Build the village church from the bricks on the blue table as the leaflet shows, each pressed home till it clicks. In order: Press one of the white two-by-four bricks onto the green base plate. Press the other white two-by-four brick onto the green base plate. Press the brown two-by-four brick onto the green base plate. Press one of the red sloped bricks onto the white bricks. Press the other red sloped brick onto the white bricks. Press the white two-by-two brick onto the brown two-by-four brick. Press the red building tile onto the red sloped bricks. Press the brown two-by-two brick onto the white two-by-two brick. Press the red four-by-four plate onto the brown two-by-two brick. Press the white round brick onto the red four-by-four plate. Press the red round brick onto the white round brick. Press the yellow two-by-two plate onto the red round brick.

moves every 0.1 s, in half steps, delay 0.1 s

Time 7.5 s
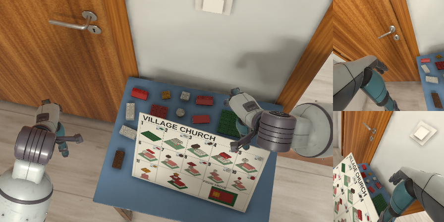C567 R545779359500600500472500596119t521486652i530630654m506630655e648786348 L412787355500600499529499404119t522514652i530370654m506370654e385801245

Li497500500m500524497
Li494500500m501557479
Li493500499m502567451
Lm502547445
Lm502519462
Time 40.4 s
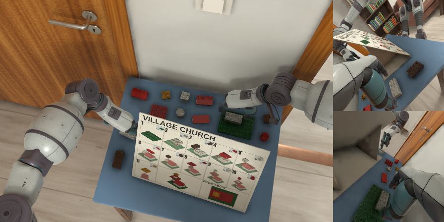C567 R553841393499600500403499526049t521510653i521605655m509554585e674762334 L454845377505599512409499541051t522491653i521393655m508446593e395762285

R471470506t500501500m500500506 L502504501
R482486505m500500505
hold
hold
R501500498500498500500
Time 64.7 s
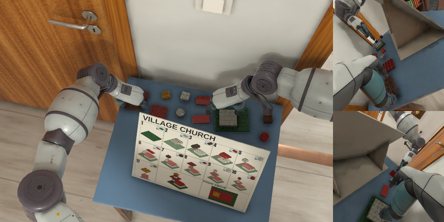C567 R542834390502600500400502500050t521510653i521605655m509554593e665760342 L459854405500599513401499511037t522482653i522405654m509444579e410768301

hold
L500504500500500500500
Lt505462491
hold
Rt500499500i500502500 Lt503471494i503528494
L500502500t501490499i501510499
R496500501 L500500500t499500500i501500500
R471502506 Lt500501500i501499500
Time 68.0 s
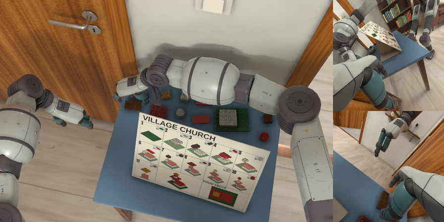C567 R458847406500600500400500509051t521509653i521607655m509554593e586771364 L410837377500600500401500512050t521490653i521394655m509446593e391758278

R501528502501498498500
R500528500
R502520501
R500514500
R500508500
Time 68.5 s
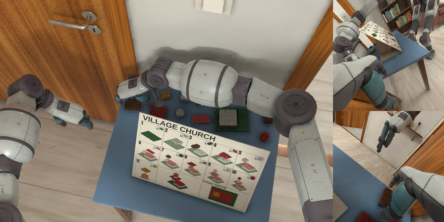C567 R459853407501600500400501508051t521509653i521607655m509554593e585774363 L410837377500600500401500512050t521490653i521394655m509446593e391758278

hold
hold
R500504500t500502500i500498500
R501506498t500505500i500494500
Rt500509500i500491500
Rt500511500i500490500
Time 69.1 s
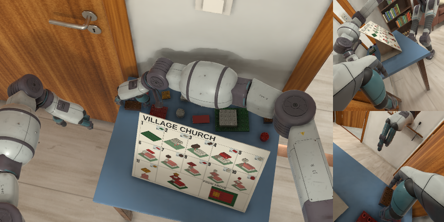C567 R459855406501600500400501508046t521512653i521603655m509554593e585775363 L410837377500600500401500512050t521490653i521394655m509446593e391758278

Rt500511500i501489500
Rt500498500i500499500
Rt501511499i502487499m500500498
Rt502525495i504474495m500499496
Rt503537492i505465492
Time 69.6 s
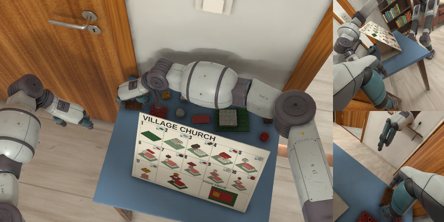C567 R459855406501600500400501508038t521517653i522596655m509554592e585775363 L410837377500600500401500512050t521490653i521394655m509446593e391758278

Rm500500496
R500494500t503538491i505463490m500500496
R500484500m500500496e501486502
R500456500m500500496e507470504
R504426499e515454506
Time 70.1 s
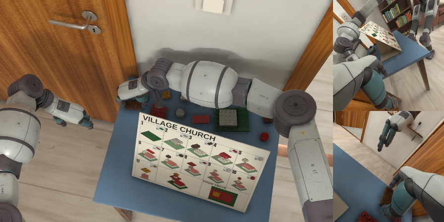C567 R459852406501600500400501508035t521519653i522596655m509554585e586772364 L410837377500600500401500512050t521490653i521394655m509446593e391758278

R521402498500508500500m500500496e538436507
R546400493500520500500e565424507
R583428489500534500500e598422502
R613462485498546499500t504537491m500501498e619430493
R628486483498552501500e628438483
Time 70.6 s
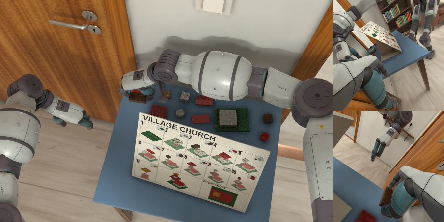C567 R471832405501600501403500526035t521519653i522596655m509554581e605754364 L410837377500600500401500512050t521490653i521394655m509446593e391758278

R630492482498554501500
R630498482498554499500m500501499
R628498482499554498500
R628498483499554498500e604494464
R630496484499554498500e599496460
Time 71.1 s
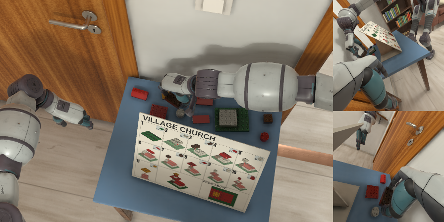C567 R505830400499600500426499568036t522519653i522596655m509555579e636748357 L410837377500600500401500512050t521490653i521394655m509446593e391758278

R630496484499554498500e592500458
R630498484499554498500e588502455
R630498484499554498500e585502452
R630500484499556498500e577506452
R628508483499554498500e573510451
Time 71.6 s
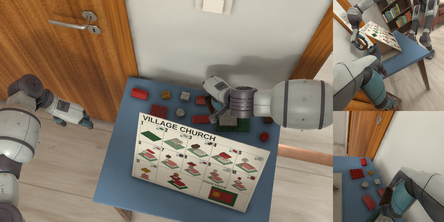C567 R538829396499600500466499594036t522519653i522596655m509556579e661749344 L410837377500600500401500512050t521490653i521394655m509446593e391758278

R621524486497550497500e564514454
R593554490497538495500e535524473
R556570495499524496500e511528491
R523568499499512496500e494526505
R508546500
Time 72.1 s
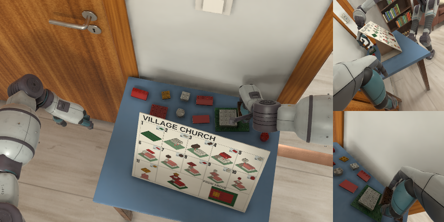C567 R562839393499600500500500600036t522519653i522596655m509556579e670754337 L410837377500600500401500512050t521490653i521394655m509446593e391758278

R500524500
R500514500
R500506500
hold
hold
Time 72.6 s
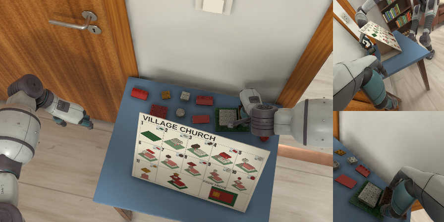C567 R562844393500600500500500600036t522519653i522596655m509556579e669756338 L410837377500600500401500512050t521490653i521394655m509446593e391758278

hold
hold
R501506496
R500512494
R499524496
R499530498
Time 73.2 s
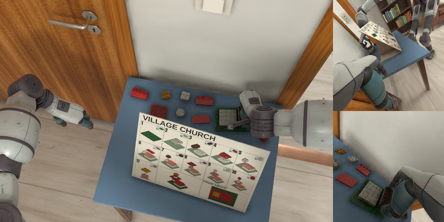C567 R562847392500600500500500600036t522519653i522596655m509556579e669757338 L410837377500600500401500512050t521490653i521394655m509446593e391758278

R498526499
R496518501
R496510501
R498506499
R500504500
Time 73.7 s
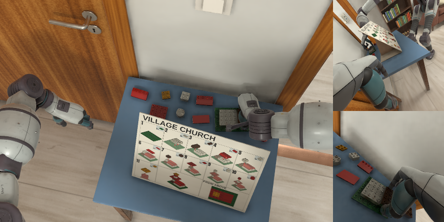C567 R561851392501600500500500600036t522519653i522596655m509556579e668760339 L410837377500600500401500512050t521490653i521394655m509446593e391758278

R500504500e499496502
R500504500e497494503
hold
hold
hold
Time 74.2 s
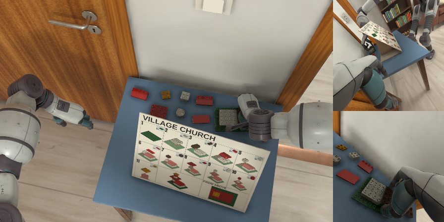C567 R561852392500600500500500600036t522519653i522596655m509556579e667759339 L410837377500600500401500512050t521490653i521394655m509446593e391758278

hold
R498500499
R498496499500502500500
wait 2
R500502500
R500504500
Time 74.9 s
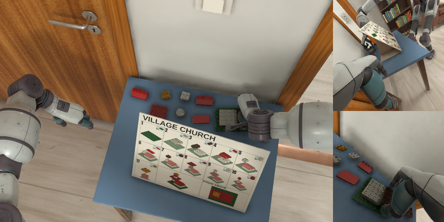C567 R561851392500600500501500600036t522519653i522596655m509556579e667759340 L410837377500600500401500512050t521490653i521394655m509446593e391758278

R500504500
R499504502
hold
R500502500
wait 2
R502506501
R504512501
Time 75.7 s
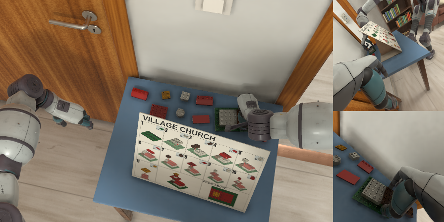C567 R561852392500600500501500600036t522519653i522596655m509556579e667759340 L410837377500600500401500512050t521490653i521394655m509446593e391758278

R506516500499500502500
R506518500
R502520501500500500500
R498520501
R494520500
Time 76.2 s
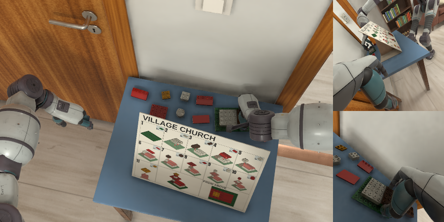C567 R561853392499600501501499600036t522519653i522595654m509556579e667760339 L410837377500600500401500512050t521490653i521394655m509446593e391758278

R494522500 L499502502
R496522501
R498524499
R500526500
R502524499
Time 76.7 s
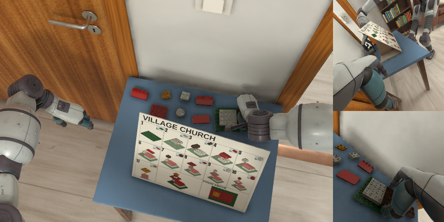C567 R561853392500600501502499600036t520519653i521595654m509556579e667760340 L410837377500600500401500512050t521490653i521394655m509446593e391758278

R502516499
R502508501
R500506500
hold
hold
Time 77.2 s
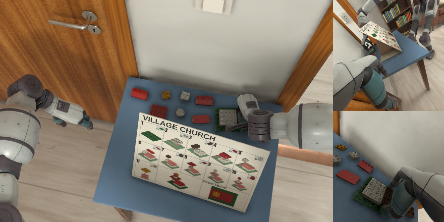C567 R561853392500600500501500600037t521519653i522595654m509556579e667760340 L410837377500600500401500512050t521490653i521394655m509446593e391758278

R499504504500490500500e505490497
R500500508500478500500
R500500513500472500500
R500500513500470500500
R499500512501470502500t501538491
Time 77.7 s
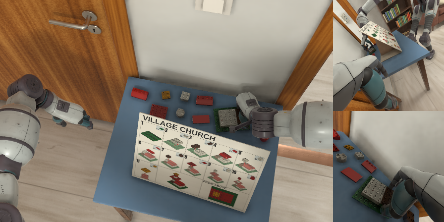C567 R561853394500600500484500599037t522518653i522595654m509556579e670759338 L410837377500600500401500512050t521490653i521394655m509446593e391758278

R499500510501470502500
R501500511499472502500
R501500511500476500500
R500500506500484500500e506492495
hold
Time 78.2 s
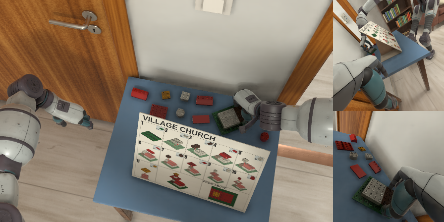C567 R561853397500600500462500593037t521519653i522595654m509556579e673757335 L410837377500600500401500512050t521490653i521394655m509446593e391758278

hold
R500500500
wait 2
Rt502519497i502481497
Rt501500500i500499500
Rt500499500i500501500
R500498500
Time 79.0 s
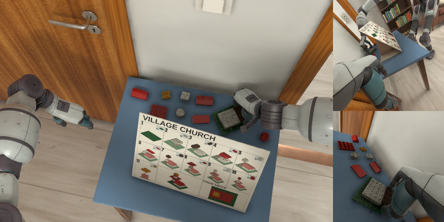C567 R561853397500600500462500592039t521517653i522596655m509556579e673757335 L410837377500600500401500512050t521490653i521394655m509446593e391758278

R500494500t500501500i500501500
R500486500t499500500
R498464501500498500500t500496500i500504500m500500501
R488446505501490498500t500492500i500509500m500499506e500472500
R462456516505466491500t501493500m500498509e477464520
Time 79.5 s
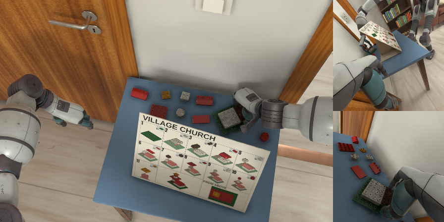C567 R560848397500600500461500592043t520514653i522600655m509555579e673754335 L410837377500600500401500512050t521490653i521394655m509446593e391758278

R431482528508438486500t501497500i500504500m500498509e450466542
R415498535511424484500m500500507e428468554
R411500539514422487500m500501505e424466553
R417504534515424490500t500501500e425468549 Le500504500
R424506530517426492500m500500502e422466546
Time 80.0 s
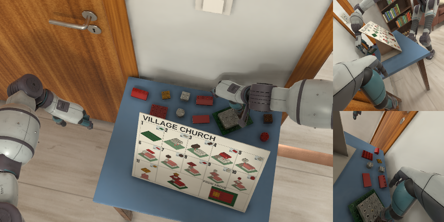C567 R542844405509599512417500556050t521509653i522606655m509554591e656746347 L410838377500600500401500512050t521490653i521394655m509446593e391759278

R433502530516434494500m500500501e433474537
R445508525513446498500
R461510518508462500500
R476506512506476502500
R490504505504488501500
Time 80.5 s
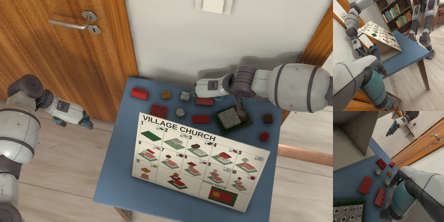C567 R528846412503596526401500511050t521510653i522606655m509554593e644744353 L410838377500600500401500512050t521490653i521394655m509446593e390759278

hold
hold
hold
hold
R503510497e498498501
R506518495499502498500 Le501496502
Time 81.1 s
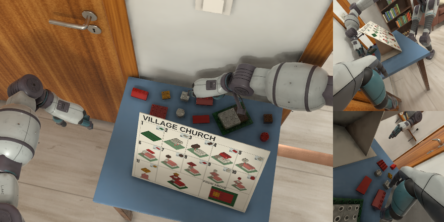C567 R527846412502596528400500507050t521510653i522606655m509554593e644745353 L410837377500600500401500512050t521490653i521394655m509446593e390759278

R505526497
R500526500
R503534497500500500500
R499520502
R502512501
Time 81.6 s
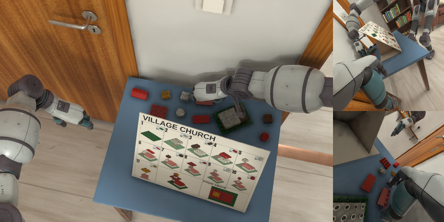C567 R528853411503596527400501508050t521510653i522606655m509554593e642747354 L410838377500600500401500512050t521490653i521394655m509446593e391758278

R500508500
hold
hold
hold
Rt500504500i500496500
Rt500507500i500493500
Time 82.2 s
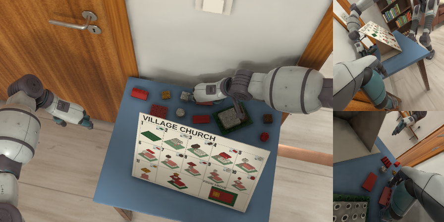C567 R528854411503596527400501508050t521510653i522606655m509554593e642747354 L410837377500600500401500512050t521490653i521394655m509446593e391758278

Rt500510500i500490500
Rt500511500i500489500
Rt500510500i500489500
Rt501510499i501489499m500500499
Rt502524496i504476496m500500496
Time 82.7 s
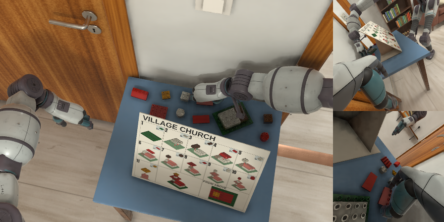C567 R528854411503596527400501508037t521518653i521597655m509554592e642747354 L410837377500600500401500512050t521490653i521394655m509446593e391758278

Rt503536492i505465491
Rm500500496
Rt503538491i505462490m500500496
R500498500m500500496
R500492500i506463490m500500496
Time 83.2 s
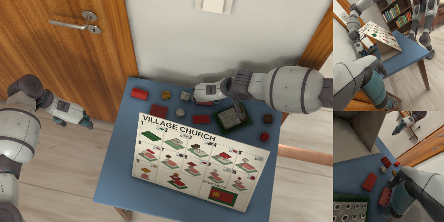C567 R528854411503596527400501508036t521519653i521596655m509554586e642747354 L410837377500600500401500512050t521490653i521394655m509446593e391758278

R502474499
R506450495500498500500m500500496
R521442477500486500500
R549452446500468500500m500500497
R574470426499458502500m500501498e595522447
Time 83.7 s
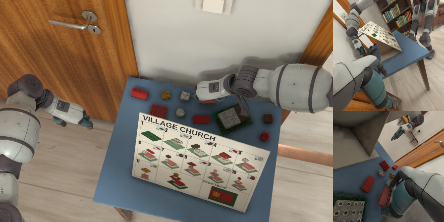C567 R532843406500596528400501498036t521519653i522596655m509554581e651745350 L410838377500600500401500512050t521490653i521394655m509446593e391758278

R582482420498452501500
R574494426498456499500
R560508436498462499500
R540514456498474499500
R524518474496484499500
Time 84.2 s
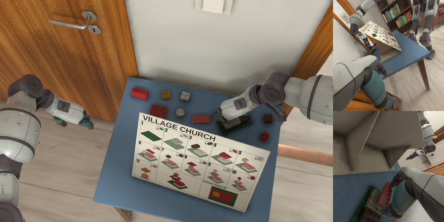C567 R549842389490596527407500464036t521519653i522596655m509555579e670753337 L410837377500600500401500512050t521490653i521394655m509446593e391758278

R512516487496492499500e502502499
R506512493498496499500e500500500
R502506499
hold
R501504498
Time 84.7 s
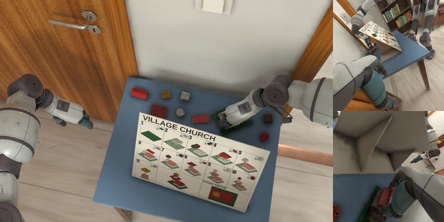C567 R551844387489596525408500460036t521519653i522596655m509555579e671754336 L410837377500600500401500512050t521490653i521394655m509446593e391758278

hold
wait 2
R501504502501500498500
R503508505501502496500
R503510503
R502510501
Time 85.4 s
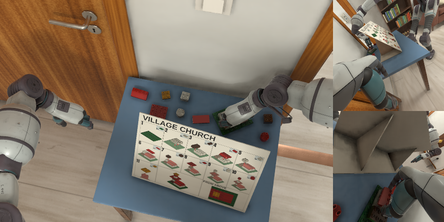C567 R551846388491596526408502461036t521519653i522596655m509555579e671754337 L410837377500600500401500512050t521490653i521394655m509446593e391758278

R500508500
R500504500
R500502500
R500504500
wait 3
R499500502
R499498502501502498500
hold
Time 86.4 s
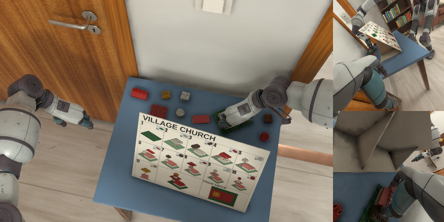C567 R551847388491596526408502461036t521519653i522596655m509555579e670754337 L410837377500600500401500512050t521490653i521394655m509446593e391758278

R500498500
hold
R500502500
R500504500
R500504500
hold
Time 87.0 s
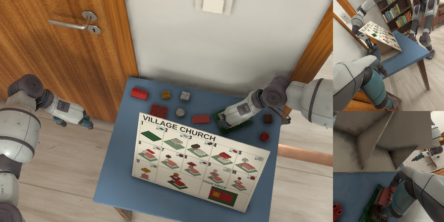C567 R551847388492596526408503462036t521519653i522596655m509555579e670754337 L410837377500600500401500512050t521490653i521394655m509446593e391758278

hold
Rt505538490m500501499
hold
hold
R499508502
R499512504
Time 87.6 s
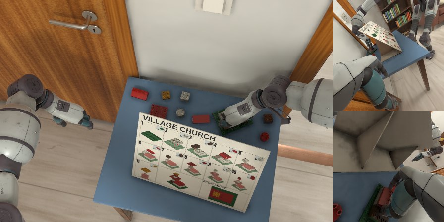C567 R551847388492596526408502462037t521519653i522596654m509556579e670754337 L410837377500600500401500512050t521490653i521394655m509446593e391758278

R499514504
R498518506
R499518504
R502518499
R504520495
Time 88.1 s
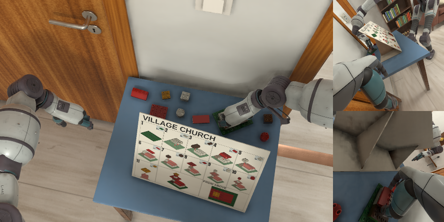C567 R551848388492596526408503462037t521518653i522595654m509556579e670755338 L410837377500600500401500512050t521490653i521394655m509446593e391758278

R504520493
R504522495t504538491e502500499
R502522499e497500503
R502524501
R501524502
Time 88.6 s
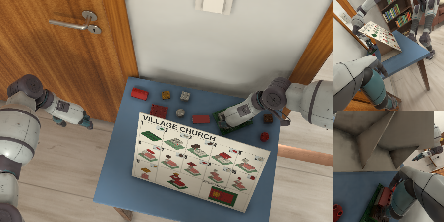C567 R551848388491596527407502462037t520518653i521595654m509556579e670754337 L410837377500600500401500512050t521490653i521394655m508446593e391758278

R501514502
R501506502
hold
hold
hold
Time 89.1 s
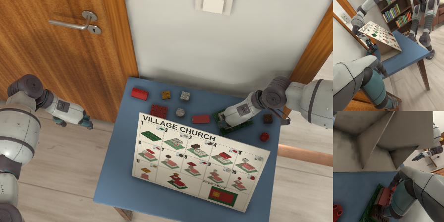C567 R551848388492596526408502462037t521518653i522595654m509556579e670755337 L410837377500600500401500512050t521490653i521394655m509446593e391758278

R500504500t501520497i502481497
R500500500t501500500i500499500
Rt500499500i500501500
R500498500
R500494500t500500499i501500500
R498486501t500499500i500501500
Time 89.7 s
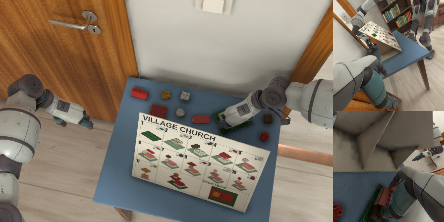C567 R551848388492596526408503462041t521516653i521597654m509556579e670754337 L410837377500600500401500512050t521490653i521394655m509446593e391758278

R493464504500502500500t500496500i500504500m500500501
R479448506500506500500t500493500i500508500m500499506e490472507
R442460520500514500500t500495500m500500507e460468530
R402486534500522500500t501498500i500504500m500500507e423474557
R379504544499526502500m500500507e396474570
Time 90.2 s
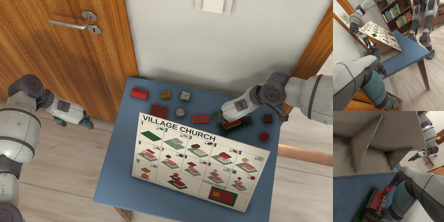C567 R543839391494596527405502469050t521510653i522605654m509556584e662748343 L410837377500600500401500512050t521490653i521394655m509446593e391757278

R379516542500528500500m500499506e387470567
R376506545501528502500m500499505e380466561
R380508540501528502500e378470554
R380512540501526502500e371474548
R379510544502526501500e369476541
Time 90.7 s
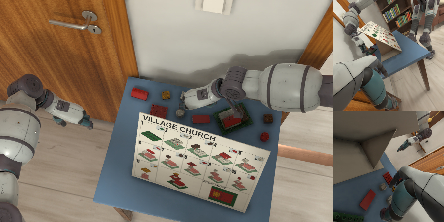C567 R512842402500597526400502493049t522510653i522605654m509555592e631741358 L410837377500600500401500512050t521490653i521394655m509446593e391758278

R376510545504528501500m500500501e367486534 Le499504498
R379510544504528501500e367496526
R377508543503528503500e372504518
R382512540501526502500e373516513
R393514537504524501500e390520505
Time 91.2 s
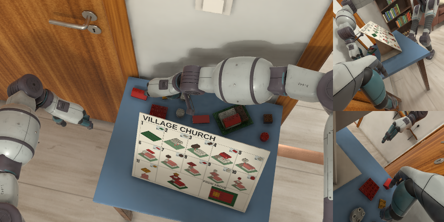C567 R481844413506597525401501517049t522510653i522605654m509555593e597742364 L410837377500600500401500512050t521490653i521394655m509446593e391759278

R409508534504520501500e402516500
R439510522504514501500
R463504514503508503500
R484504506501504502500
R495504503502502501500
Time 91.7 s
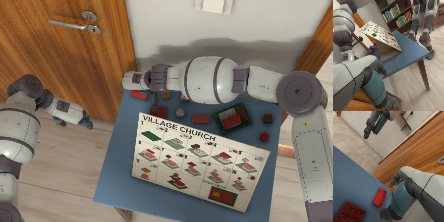C567 R464846419509596525405501530049t522510653i522605654m509555593e582745364 L410837377500600500401500512050t521490653i521394655m509446593e391758278

R499500502
hold
hold
hold
R502510501t500502500i500499500
